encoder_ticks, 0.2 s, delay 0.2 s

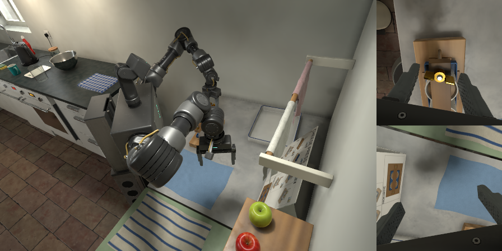R joints 159 46 -126 130 -77 45 84, 360 -331 331, 0 0 -100, -98 18 0, 110. L joints 123 35 -119 123 -68 18 34, 447 250 167, -1 0 -100, 64 -77 0, 58. Torso joints 669. Base. Camera 282 -887 1026, -1 75 -66, 98 -12 -14
3858,2575,611,3527,1173,2559,3008,110,3453,2450,694,3450,1271,2258,2433,58,669,0,0,2048

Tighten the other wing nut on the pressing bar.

3858,2575,611,3527,1173,2559,3008,110,3453,2448,694,3450,1271,2258,2434,49,669,0,0,2048
